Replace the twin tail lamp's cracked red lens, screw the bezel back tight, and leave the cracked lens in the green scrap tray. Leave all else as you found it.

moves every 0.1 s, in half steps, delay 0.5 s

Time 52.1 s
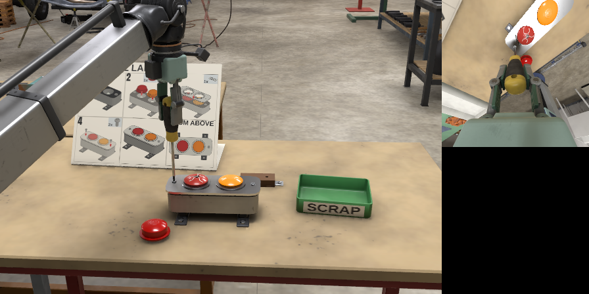C523 R471589506500600500568500427031e459541486

R500488500500548500500
R498490498500594500500
R498496498500632500500
R498500500500648500500
R498498500500654500500
R498498500500656500500
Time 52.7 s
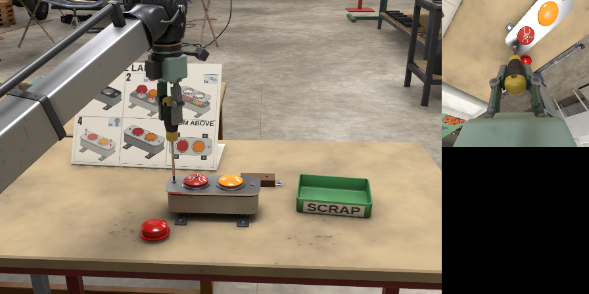C523 R471588507500600500564500424031e459540486

R498500500500656500500
R498500502500656500500
R498500502500656500500
R498500502500656500500
R500500502500656500500
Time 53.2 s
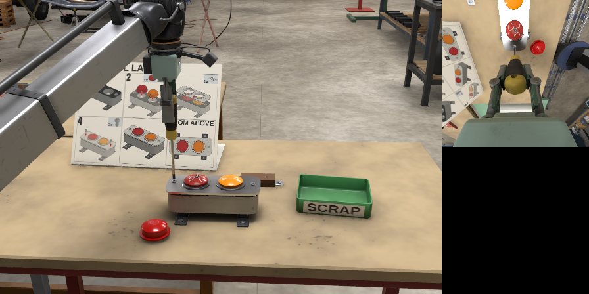C523 R471588506500600500472500404031e459539486

R500500502500656500500
R500500502500654500500
R500500502500654500500
R500498502500656500500
R502498502500656500500
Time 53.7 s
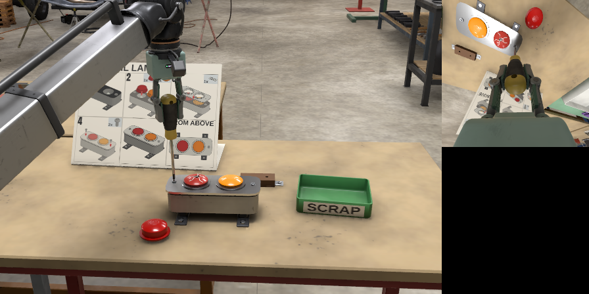C523 R471588507500600500402500481031e458539486

R502500502500656500500
R502500500500656500500
R502500500502656500500
R502500500502656500500
R502500500502656500500
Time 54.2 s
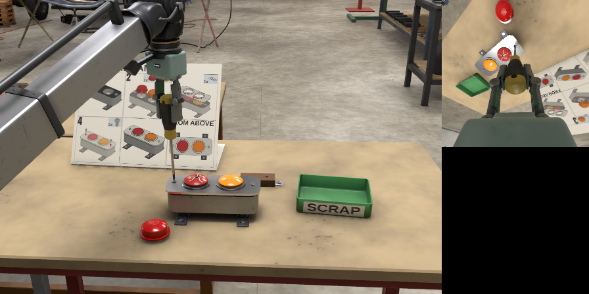C523 R471588507500600500438500578031e458539487

R502500498500648500500
R502508498500608500500
R500514498500552500500
R500514500500474500500
R498508502500410500500
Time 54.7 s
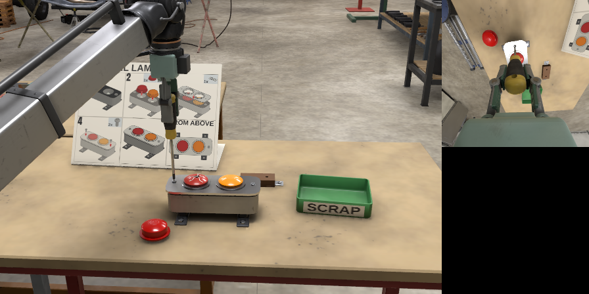C523 R471588507500600500541500591031e459539487

R498506502500368500500
R498506502500350500500
R498506502500344500500
R498506500500344500500
R498506500500342500500
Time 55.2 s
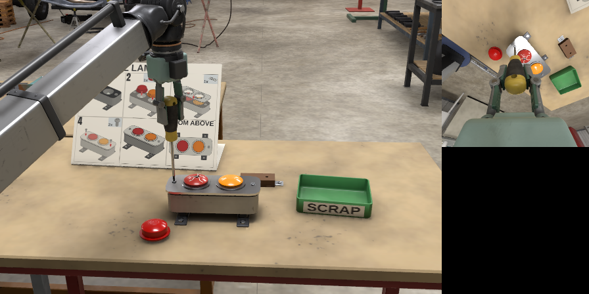C523 R471589507500600500564500577031e459541487

R498506500500342500500
R498506500500342500500
R500506500498342500500
R500506500498342500500
R500506498500342500500
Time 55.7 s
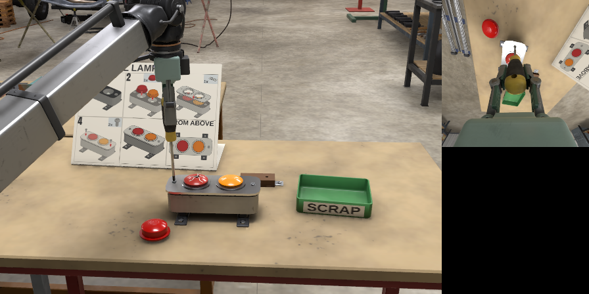C523 R471589507500600500464500593031e459540487

R500506498500342500500
R500506498500342500500
R500506498500342500500
R502506500500342500500
R502506500500342500500
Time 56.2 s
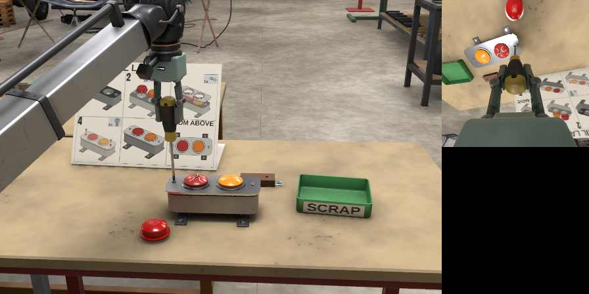C523 R471589507500600500401500511031e459540487

R502506500500342500500
R502506500500342500500
R502506500500344500500
R502506500500344500500
R502506502500350500500
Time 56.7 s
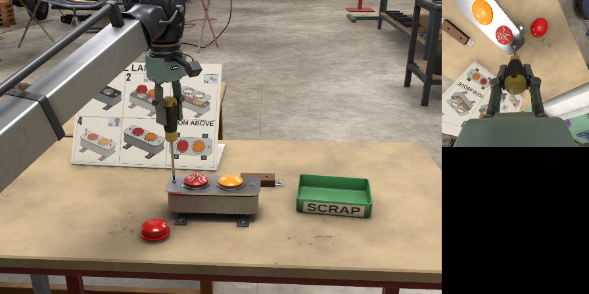C523 R471589506500600500444500417031e459540486

R502506502500390500500
hold
R500506500500476500500
hold
hold
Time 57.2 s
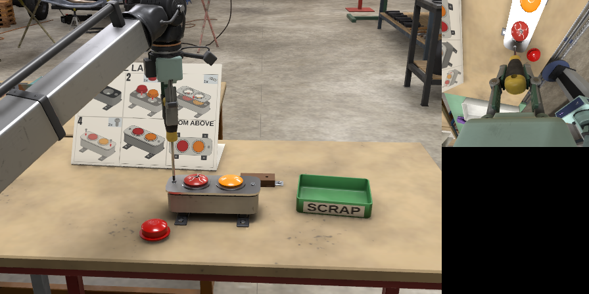C523 R471589506500600500547500412031e459540486

R500506500500498500500
hold
hold
R500498502
R500490502500508500500
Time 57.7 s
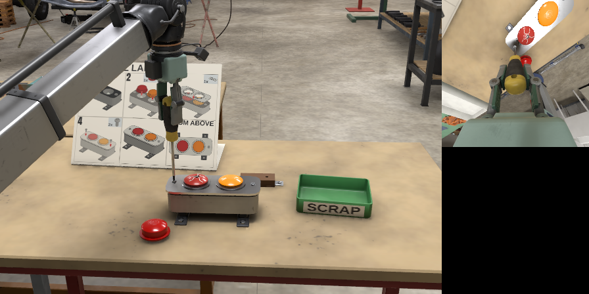C523 R471589506500600500569500427031e459540486

R500488500500548500500
R498490498500594500500
R498496498500632500500
R498500500500648500500
R498498500500654500500
R498498500500656500500
R498498502500656500500
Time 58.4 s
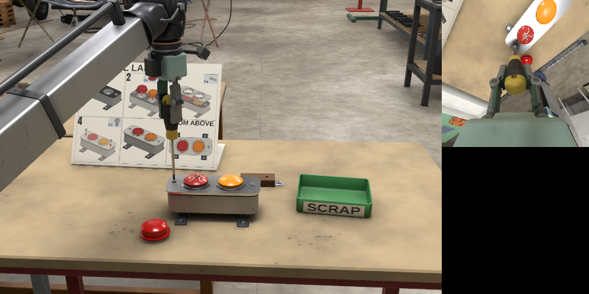C523 R471588506500600500552500415031e459539486

R498500502500656500500
R498500502500654500500
R500500502500654500500
R500500502500656500500
R500500502500656500500
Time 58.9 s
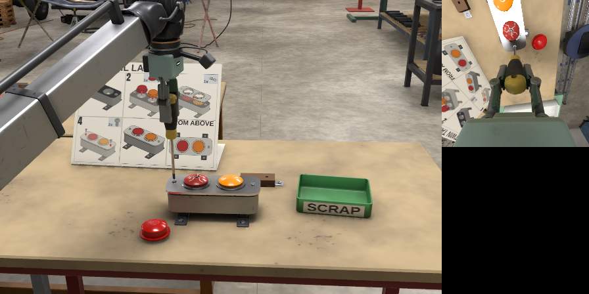C523 R471587506500600500451500413031e459539486

R500500502500656500500
R500500502500656500500
R502500502500656500500
R502500502500656500500
R502500500500656500500
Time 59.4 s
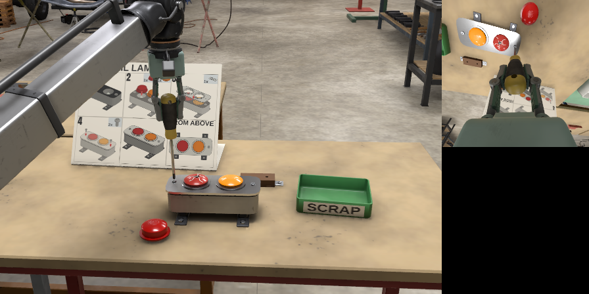C523 R471587507500600500400500503031e458539487

R502500500502656500500
R502498500502656500500
R502498500502656500500
R502498498500656500500
R502502498500648500500
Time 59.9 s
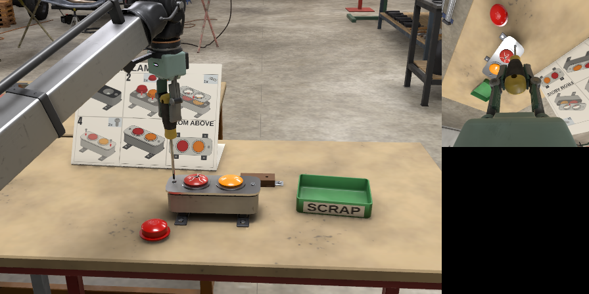C523 R471588507500600500456500590031e459539487

R502508498500606500500
R500514500500552500500
R500514500500474500500
R498508500500412500500
R498506502500368500500
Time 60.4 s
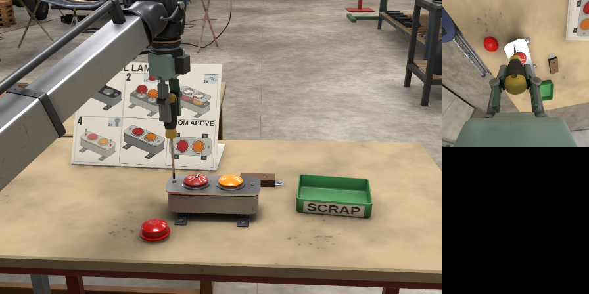C523 R471587507500600500559500581031e459539487

R498506502500350500500
R498506502500344500500
R498506500500342500500
R498506500500342500500
R498506500500342500500
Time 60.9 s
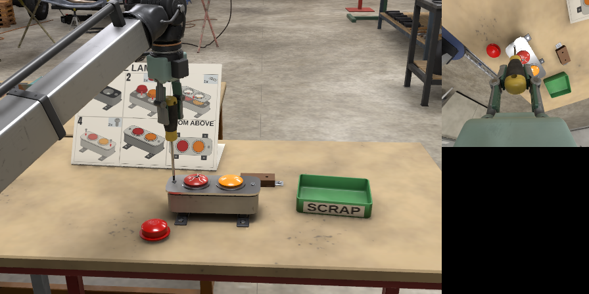C523 R471589507500600500548500588031e459540487

R498506500500342500500
R498506500500342500500
R498506500500342500500
R500506500500342500500
R500506498500342500500
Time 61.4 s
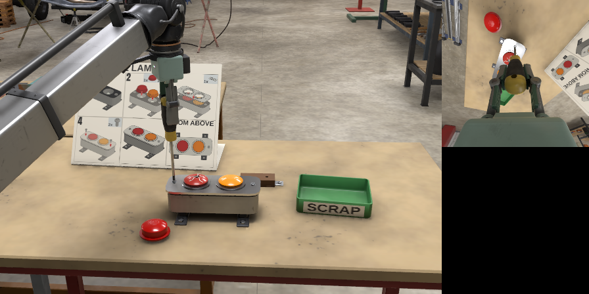C523 R471589507500600500445500583031e459540487

R500506498500342500500
R500506498500342500500
R500506498500342500500
R502506500500344500500
R502506500500344500500
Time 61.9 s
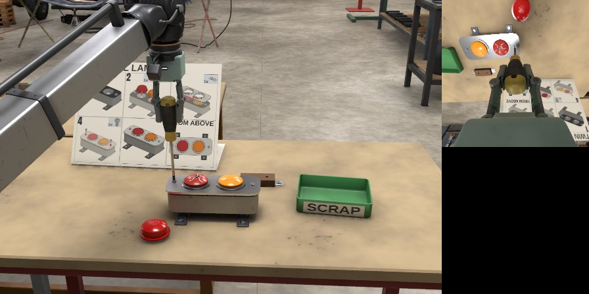C523 R471589507500600500401500489031e459540487

R502506500500342500500
R502506500500342500500
R502506500500342500500
R502506502500350500500
R502506502500390500500
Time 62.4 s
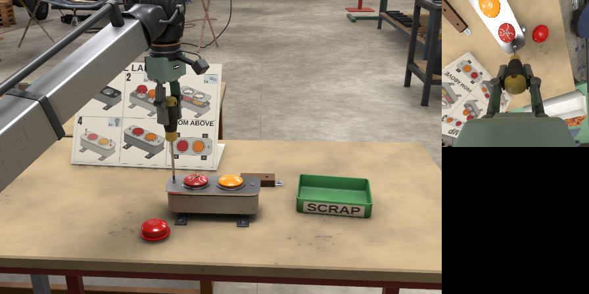C523 R471589506500600500463500407031e459540486

hold
R500506500
R500506500500492500500
hold
hold
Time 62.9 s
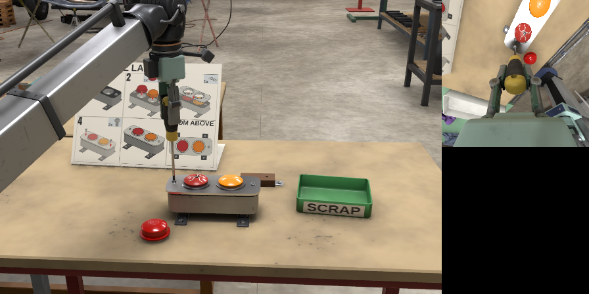C523 R471589506500600500561500421031e459540486

hold
R500498500
R500490500500508500500
R500488500500548500500
R498490500500594500500
R498496500500632500500
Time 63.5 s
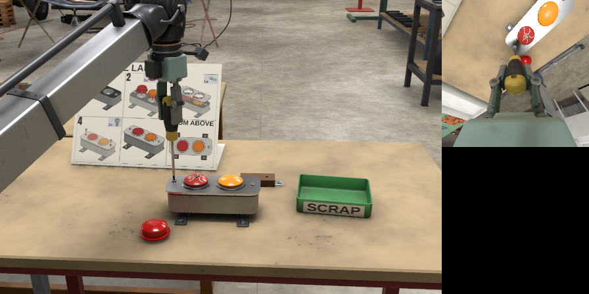C523 R471589506500600500569500427031e459540486

R498500500500648500500
R498498500500654500500
R498498500500654500500
R498500502500656500500
R498500502500656500500
R498500502500656500500
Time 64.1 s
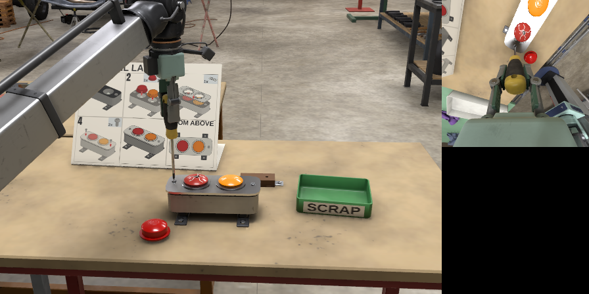C523 R471587506500600500525500403031e459539486

R500500502500656500500
R500500502500656500500
R500500502500656500500
R500500502500656500500
R500498502500654500500
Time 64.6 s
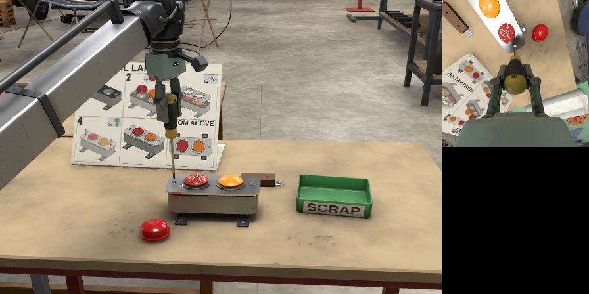C523 R471587507500600500426500433031e458539486

R502500502500654500500
R502500500500656500500
R502500500500656500500
R502500500502656500500
R502498500502656500500
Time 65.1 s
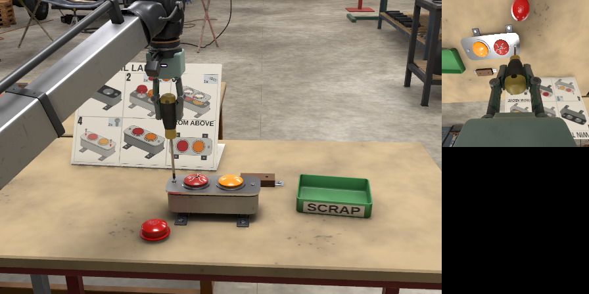C523 R471587507500600500406500535031e458539487

R502498500502656500500
R502498498500656500500
R502502498500648500500
R502508498500608500500
R500516500500552500500
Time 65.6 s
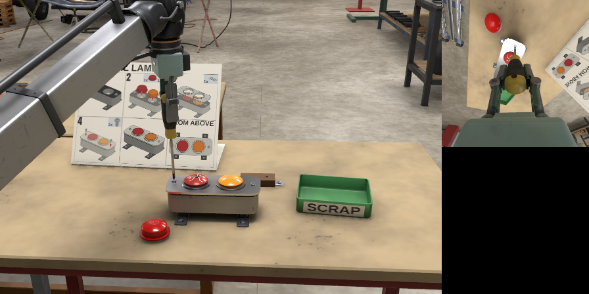C523 R471587507500600500487500599031e459539487

R500514500500474500500
R498508500500410500500
R500506502500368500500
R498506502500350500500
R498506502500344500500
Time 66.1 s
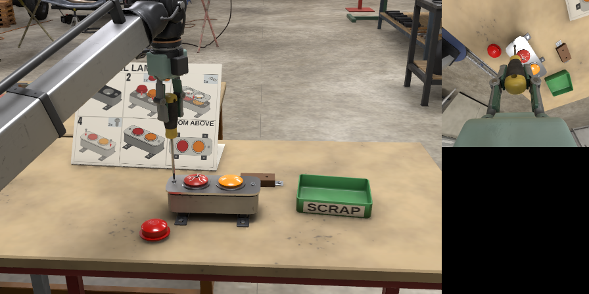C523 R472588507500600500575500567031e459540487

R498506502500344500500
R498506500500342500500
R498506500500342500500
R498506500500342500500
R498506500500342500500
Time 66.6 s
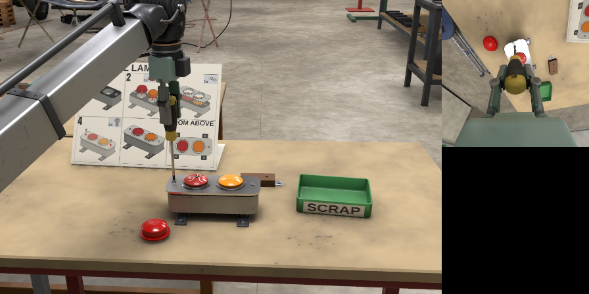C523 R471589507500600500518500598031e459540487

R498506500500342500500
R500506498500342500500
R500506498500342500500
R500506498500342500500
R500506500500342500500
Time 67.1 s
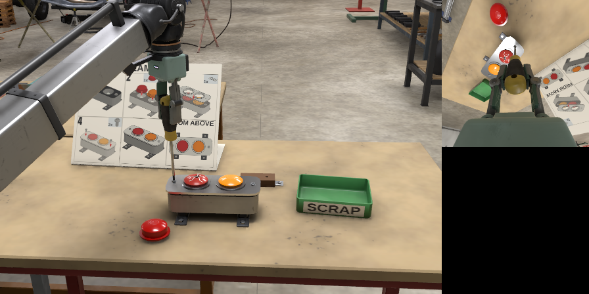C523 R471589507500600500421500561031e459540487

R500506500500342500500
R500506500500342500500
R502506500500342500500
R502506500500342500500
R502506500500342500500
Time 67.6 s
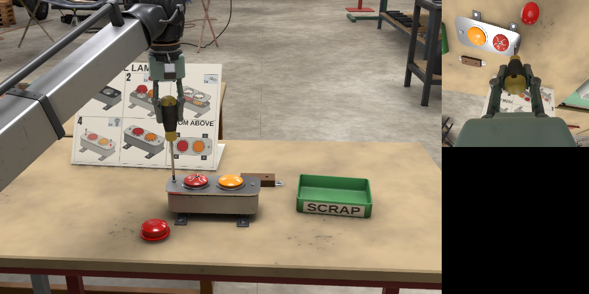C523 R471589507500600500409500458031e459540486

R502506500500342500500
R502506500500350500500
R502506500500390500500
hold
hold
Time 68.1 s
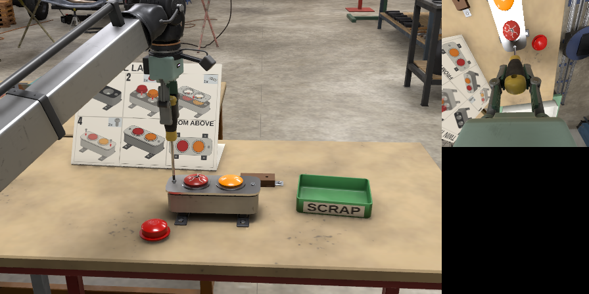C523 R471589506500600500495500400031e459540486

R500506500500492500500
hold
hold
hold
R500498502
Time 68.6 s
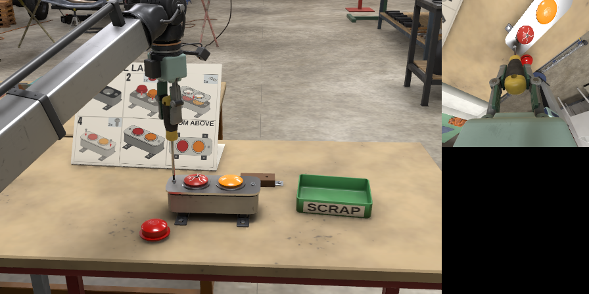C523 R471589506500600500567500426031e459540486

R500490502500506500500
R500488500500548500500
R498490500500594500500
R498496498500632500500
R498500500500648500500
R498498500500654500500
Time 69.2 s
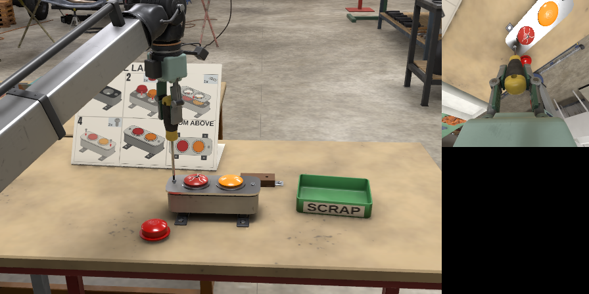C523 R471588506500600500569500427031e459540486

R498498502500656500500
R498498502500656500500
R498500502500656500500
R500500502500656500500
R500500502500656500500
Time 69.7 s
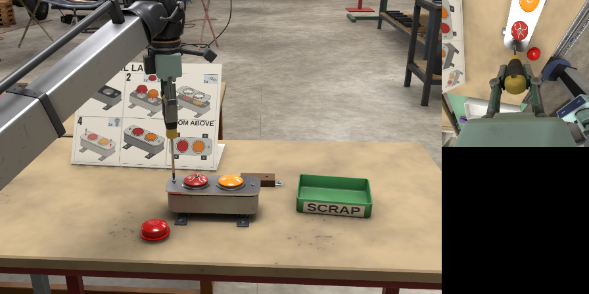C523 R471587506500600500504500400031e459539486

R500500502500656500500
R500500502500656500500
R500500502500654500500
R502500502500654500500
R502500500500656500500
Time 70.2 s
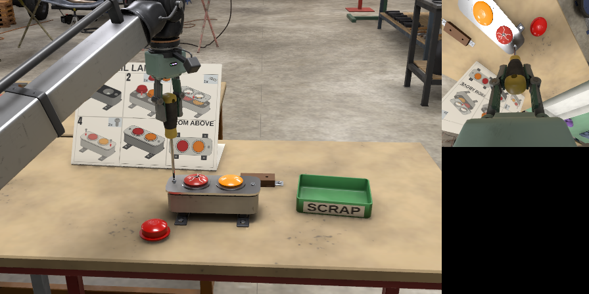C523 R471587507500600500413500451031e458539487

R502500500500656500500
R502500500502656500500
R502498500502656500500
R502498500502656500500
R502498498500656500500
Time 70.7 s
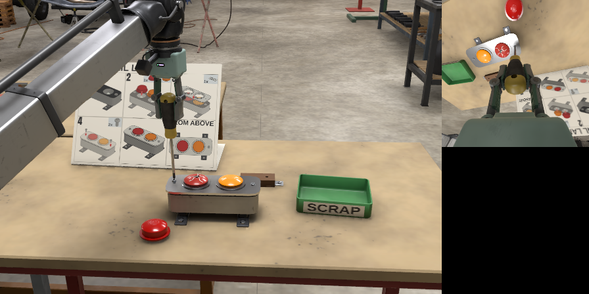C523 R471587507500600500416500554031e459539487

R502500498500656500500
R502502498500648500500
R500508500500608500500
R500514500500552500500
R498514500500474500500
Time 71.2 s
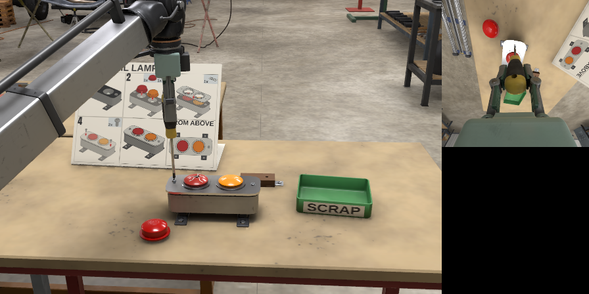C523 R471587507500600500509500600031e459539487

R498508500500410500500
R498506500500368500500
R500506502500350500500
R500506502500344500500
R498506502500342500500
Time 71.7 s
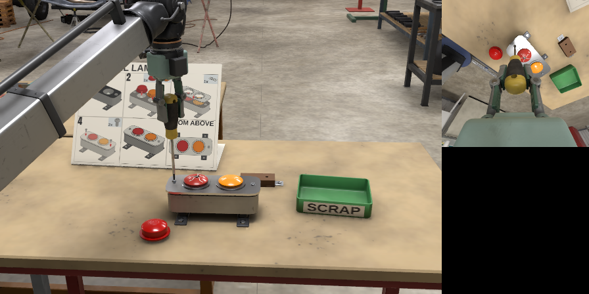C523 R471588507500600500576500565031e459540487

R498506502500342500500
R498506500500342500500
R498506500500342500500
R498506500500342500500
R498506500500342500500
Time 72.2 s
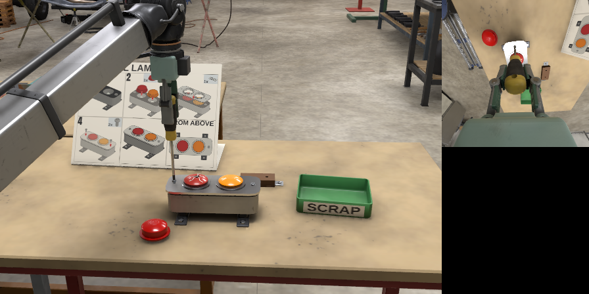C523 R471588507500600500496500600031e459540487

R500506500500342500500
R500506498500342500500
R500506498500344500500
R500506498500344498500
R500506498500342498500
